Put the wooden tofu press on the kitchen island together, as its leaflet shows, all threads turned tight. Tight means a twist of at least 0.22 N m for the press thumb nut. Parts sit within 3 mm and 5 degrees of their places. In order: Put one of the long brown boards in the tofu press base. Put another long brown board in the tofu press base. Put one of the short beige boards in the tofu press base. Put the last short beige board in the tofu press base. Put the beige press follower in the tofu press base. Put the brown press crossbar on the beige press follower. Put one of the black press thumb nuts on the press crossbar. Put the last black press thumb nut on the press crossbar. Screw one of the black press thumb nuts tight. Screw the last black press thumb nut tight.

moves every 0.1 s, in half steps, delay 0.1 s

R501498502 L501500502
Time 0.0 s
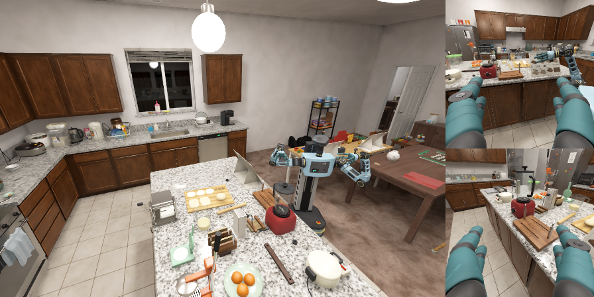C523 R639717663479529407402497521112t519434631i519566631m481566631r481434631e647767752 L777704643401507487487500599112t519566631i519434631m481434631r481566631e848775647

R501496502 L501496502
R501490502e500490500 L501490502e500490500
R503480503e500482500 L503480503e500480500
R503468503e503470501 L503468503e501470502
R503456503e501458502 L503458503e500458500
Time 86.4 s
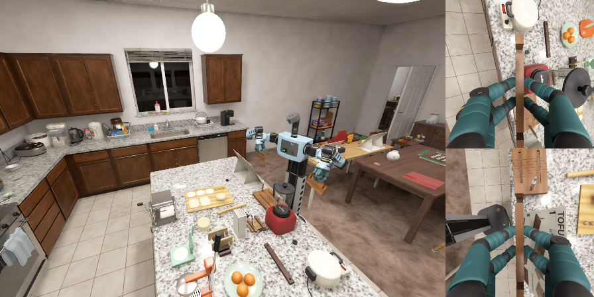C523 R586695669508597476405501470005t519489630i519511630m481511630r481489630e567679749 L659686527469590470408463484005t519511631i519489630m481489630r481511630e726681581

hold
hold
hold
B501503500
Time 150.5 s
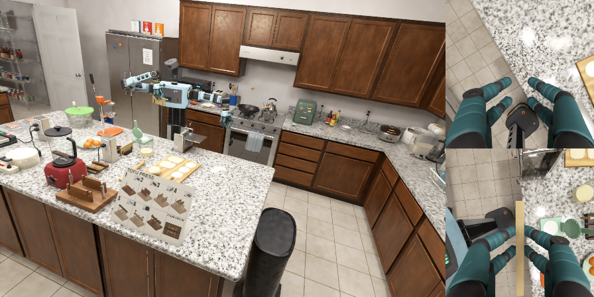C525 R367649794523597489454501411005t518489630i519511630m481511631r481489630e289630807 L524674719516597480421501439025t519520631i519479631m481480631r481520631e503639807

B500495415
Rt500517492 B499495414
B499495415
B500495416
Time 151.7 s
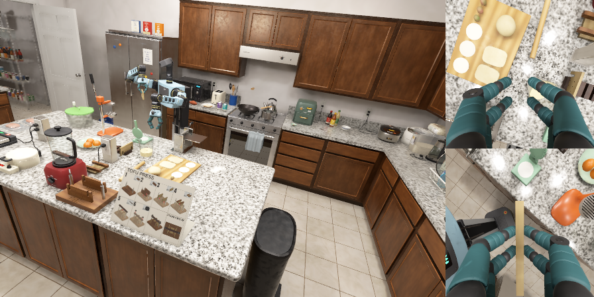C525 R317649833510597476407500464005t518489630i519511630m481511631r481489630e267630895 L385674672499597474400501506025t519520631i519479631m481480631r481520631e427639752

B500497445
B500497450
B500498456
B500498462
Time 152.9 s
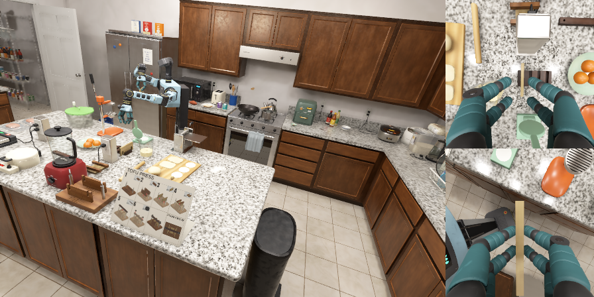C525 R307649855503597475400500490005t518489630i519511630m481511631r481489630e276630930 L329674682492597475405501533025t519520631i519479631m481480631r481520631e388639747

hold
hold
L493514510
L485534513
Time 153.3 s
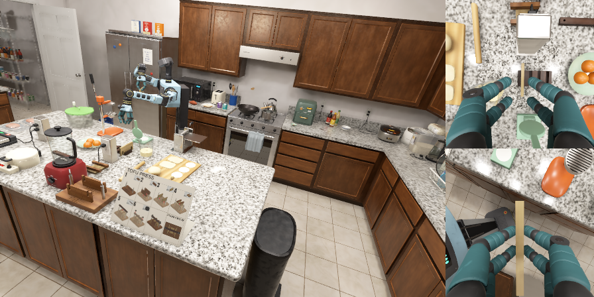C525 R307649855503597475400500490005t518489630i519511630m481511631r481489630e276630930 L329674682492597475405500533025t519520631i519479631m481480631r481520631e388639747

L481558515
L481576515
L486596515
L493608514
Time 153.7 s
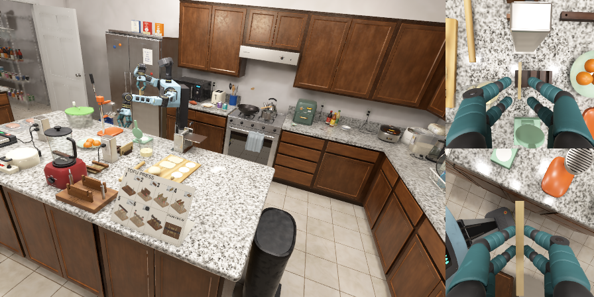C525 R307649854503597475400500490005t518489630i519511630m481511631r481489630e276630930 L326684684492597475405501532025t519520631i519479631m481480631r481520631e388642747

L500610513499502502500
L503604513
L504590511
L504576509502502501500
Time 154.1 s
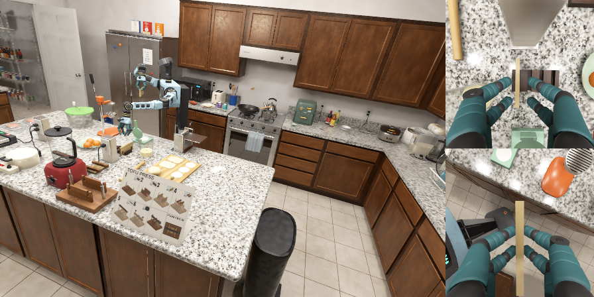C525 R307649854503597475400500490005t518489630i519511630m481511631r481489630e276630930 L326702685492596475406501533025t519520631i519479631m481480631r481520631e390648747

L503558508
L504540506
L502522505
hold
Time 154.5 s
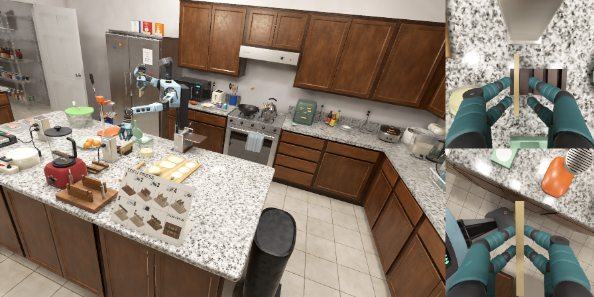C525 R307649854503597475400500490005t518489630i519511630m481511631r481489630e276630930 L326712686492597476406500534025t519520631i519479631m481480631r481520631e390651747

hold
hold
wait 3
L504514497
L504532491
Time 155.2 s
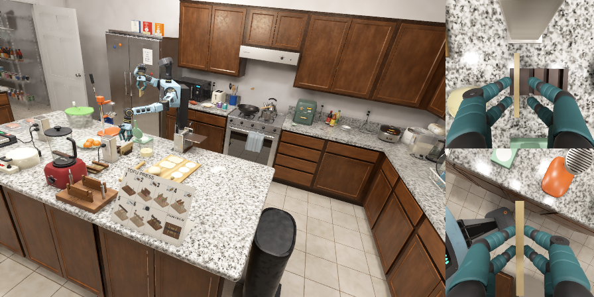C525 R307649854503597475400500490005t518489630i519511630m481511631r481489630e276630930 L326713686492597476406500534025t519520631i519479631m481480631r481520631e390651747

L506550487497500501500
L506560487
L504556491
L504548496
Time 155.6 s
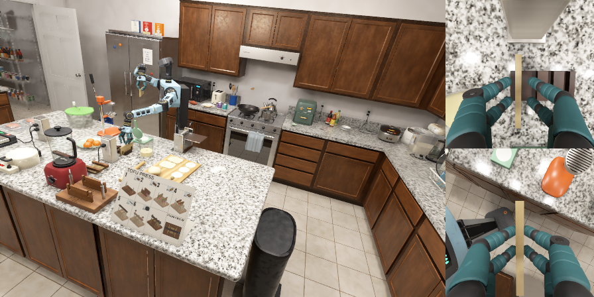C525 R307649854503597475400500490005t518489630i519511630m481511631r481489630e276630930 L326720684491597476406500534025t519520631i519479631m481480631r481520631e388654748

L502530501
Rt500516493m500469479
hold
Lt500494499i500505500m500506499r500496500
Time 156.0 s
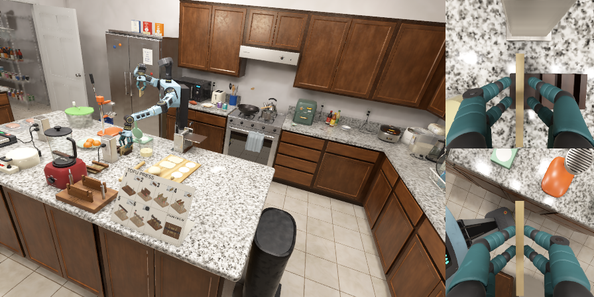C525 R307649854503597475400500490005t518489630i519511630m481511630r481489630e276630930 L327727683491596475406500534025t519520631i519479631m481480631r481520631e386656748

hold
Lt500495500m500506500r500496500
Lt500496500i500505500m500505500r500496500
Lt500496500i500505500m500504500r500496500
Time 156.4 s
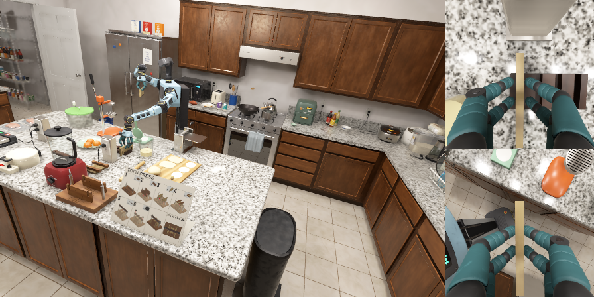C525 R307649854503597475400500490006t518489630i519511630m481511630r481489630e276630930 L327727683491596475406500534015t519515631i519483631m481485631r481517631e386656748

Lt500495500m500505500r500496500
Ri500472482m500470480r500527484 Lt500501500i500504500m500501500r500496500
Lt500499500i500501500m500501500r500499500
Lt500490495i500515493m500516493r500486494
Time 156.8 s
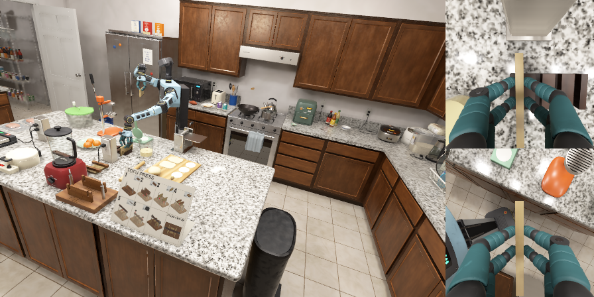C525 R307649855503597475400500490006t518489630i519511630m481511630r481489630e276630930 L327727683491596475406500534010t519512631i519487631m481487632r481513631e386656748

Lt500481490i500527484m500528484r500474485
Lt500478488i500531480m500532480r500469481
Lt500480490i500529483m500530482r500471483
Lt500480490i500530482m500530481r500471483
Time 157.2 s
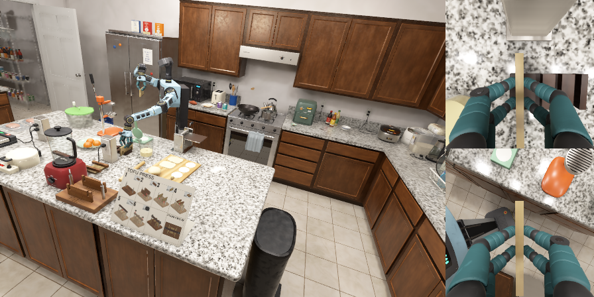C525 R307649854503597475400500490005t518489630i519511630m481511630r481489630e276630930 L327727683491596475406500534006t519511630i519489630m481489631r481511630e386656748

L501494503t500480489i500530481m500531480r500471482
L501488503
L501472503
L502454505
L502428505
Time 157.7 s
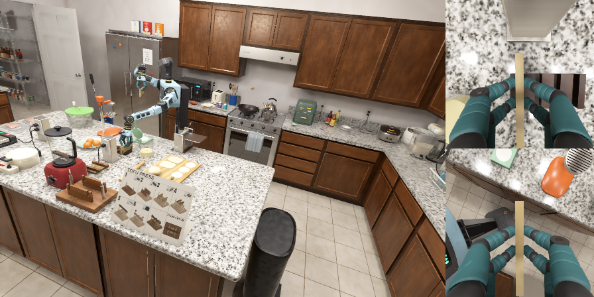C525 R307649854503597475400500490005t518489630i519511630m481511630r481489630e276630930 L327725683491596475406500534005t519510630i519489630m481490631r481511630e387656748

L502408505
L503398504
L501404503
L501432503
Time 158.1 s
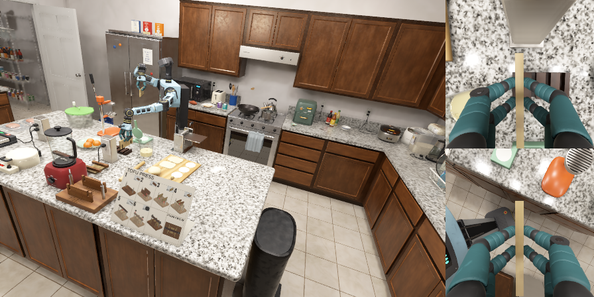C525 R307649855503597475400500490005t518489630i519511630m481511630r481489630e276630930 L327710683491596475406500534005t519510630i519489630m481490631r481511630e390652747

L501462503
Li500531480m500531479r500470481
hold
hold
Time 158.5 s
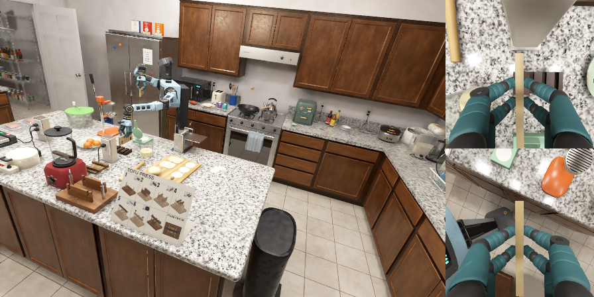C525 R307649854503597475400500490005t518489630i519511630m481511630r481489630e276630930 L327704683491596475406500534005t519510630i519489630m481490630r481511630e390649747

hold
R497496505500506500500 L491486513503500499500
R490494506500514500500 L478474522506500496500
R482492509500522500500 L461460534509502496500
R475492510500528500500 L446452540512502495500
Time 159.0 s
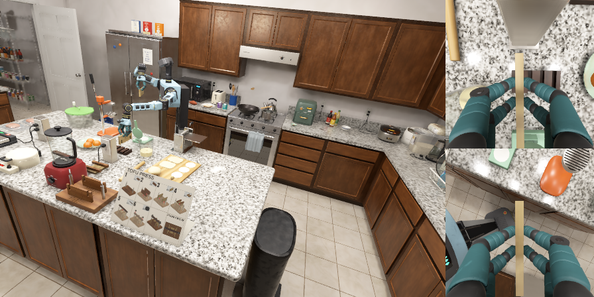C525 R306649855502597475400500495005t518489630i519511630m481511630r481489630e277630931 L325702685492597477406500534005t519510630i519489630m481490630r481511630e389649747

R470490512500532500500 L436440548513502491500
R466488514499538502500 L427432557516504490500
R463484515499542502500 L425426570516506490500
R462484514499546502500e510478521 L428424582515510492500
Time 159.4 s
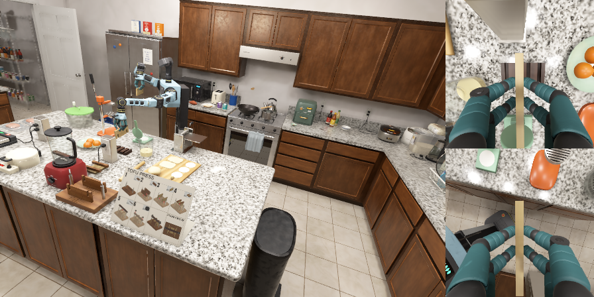C525 R301647856497597475401500514005t518489630i519511630m481511630r481489630e277629933 L314693692496599485407502536005t519510630i519489630m481490630r481511630e377646749

R462484514500548500500e513470524 L437426598512514495500
R462482514500548500500e513470522 L448430608509518496500
R462482514500548500500 L462436620505522498500e505482498
R459482515499548502500 L473444625504524500500e521484495
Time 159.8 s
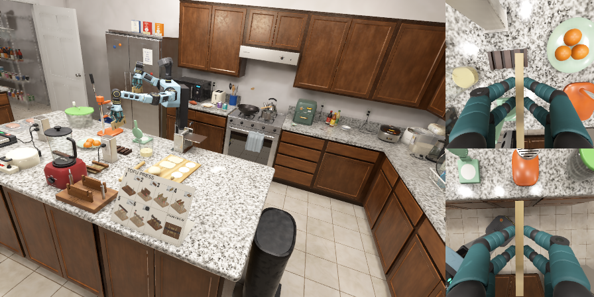C525 R294645858491597476408501540005t518489630i519511630m481511630r481489630e279625936 L303681708498600492410502543005t519510630i519489630m481490630r481511630e369641752

R460484513499548502500 L480448629504526502500
R460484513499546502500e509480509 L487452632503526504500
R462486513501544503500e512474508 L490454636501528503500
R465486512502540501500e512474508 L496458637500528504500
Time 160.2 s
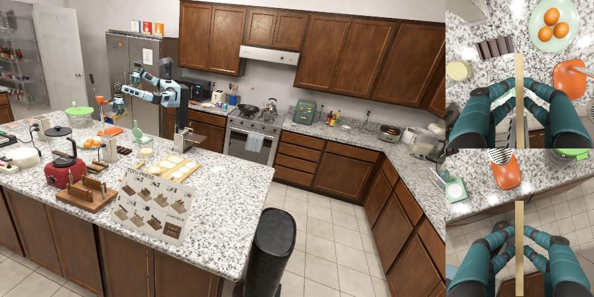C525 R287642860484597480422501563005t518489630i519511630m481511630r481489630e280622938 L299672729496600492417501556005t519510630i519489630m481490630r481511630e373639750

R472488511500536500500 L500460639500530504500
R475488510500530500500 L503462638499530506500
R480490508499524502500 L505464637499532506500
R486492506499518502500e505488503 L507464638497532505500
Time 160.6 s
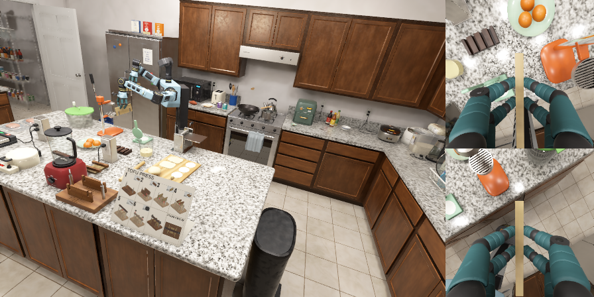C525 R281640861481597484438500578005t518489630i519511630m481511630r481489630e282618939 L299665754491599491429500571005t519510630i519489630m481490630r481511630e375637750

R493496505499512502500 L509466639497532505500e485478508
L509466639496532507500e481470511
R501498503 L509466639498532508500e475466514
L510466637498532508500
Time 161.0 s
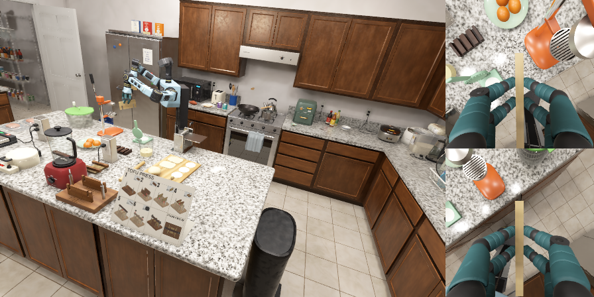C525 R280640862479597485442500581005t518489630i519511630m481511630r481489630e283617940 L299660773486599490441500581005t519510630i519489630m481490630r481511630e373634751

L510468637497532505500e464460522
L509468634497530505500e459456529
L510470628497528505500
L510472619497526505500
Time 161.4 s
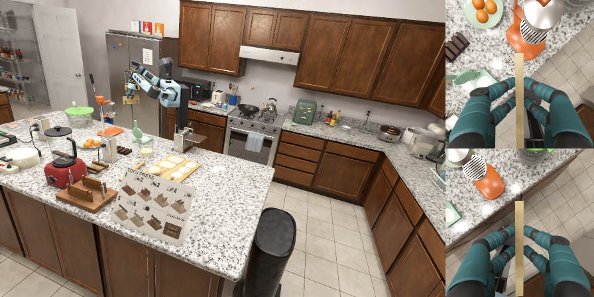C525 R279640862479597485442500581005t518489630i519511630m481511630r481489630e283617940 L300654798480598491458500591005t519510630i519489630m481490630r481511630e366626756

L509476603499524506500
L507480589499522506500
L505484570500516504500
L505488552499512502500
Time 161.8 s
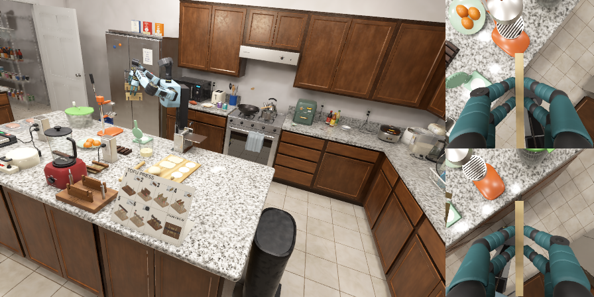C525 R279640862479597485442500581005t518489630i519511630m481511630r481489630e283617940 L301651812476597492469500595005t519510630i519489630m481490630r481511630e361623760

L506492532499508502500
L504494518
L504496506502502501500
hold
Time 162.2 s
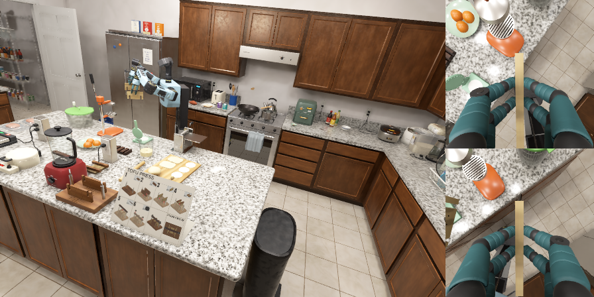C525 R279640862479597485442500581005t518489630i519511630m481511630r481489630e283617940 L301649817475597492473501596005t519510630i519489630m481490630r481511630e357621763

hold
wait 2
L504500500
R504498500 L505500498
hold
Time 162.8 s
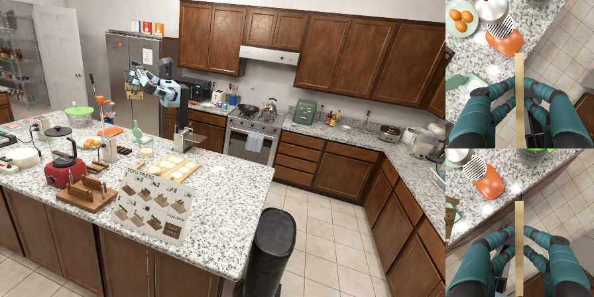C525 R279640862479597485442500581005t518489630i519511630m481511630r481489630e283617940 L301649817475597493473500596005t519510630i519489630m481490630r481511630e357621763

Lt500481490i500532480m500532479r500469480
hold
Rr500528483
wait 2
B499501500
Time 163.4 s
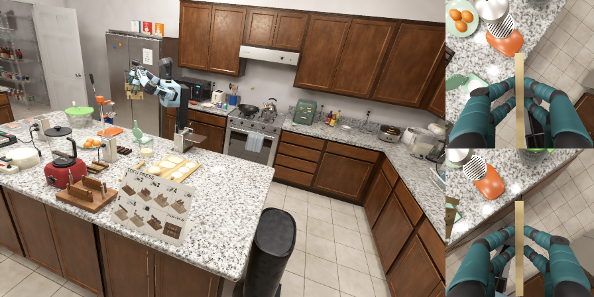C525 R280640862479597485442500581005t518489630i519511630m481511630r481489630e283617939 L301650817475597493473500596005t519510630i519489630m481490630r481511630e358621762

B496503500
B493506500
B490508499
B487510499
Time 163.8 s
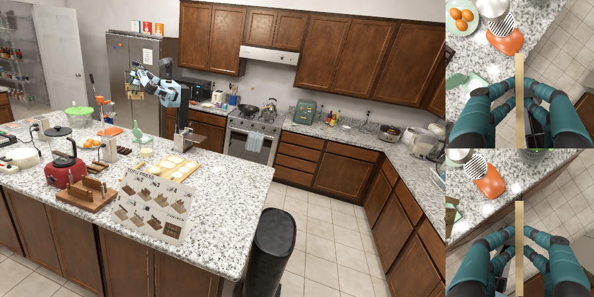C525 R282640861479597485442500581005t518489630i519511630m481511630r481489630e285617939 L303650816475597493473500596005t519510630i519489630m481490630r481511630e360621762

B484513499
B481515500
B478517499
B475519499
